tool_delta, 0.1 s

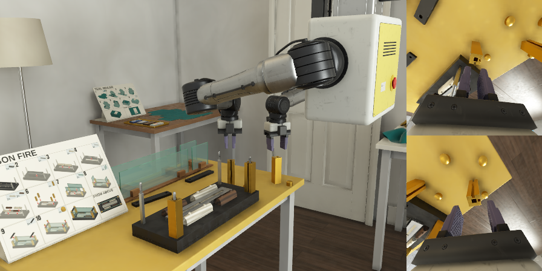R 292 412 1519, 0 100 0, 94 0 33, 50. L 98 390 1485, 0 100 0, 100 0 -5, 17. Base. Camera 1369, -1 23 97, 100 3 0

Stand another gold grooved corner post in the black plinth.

R500500500 L503502521500500501533 B500500500
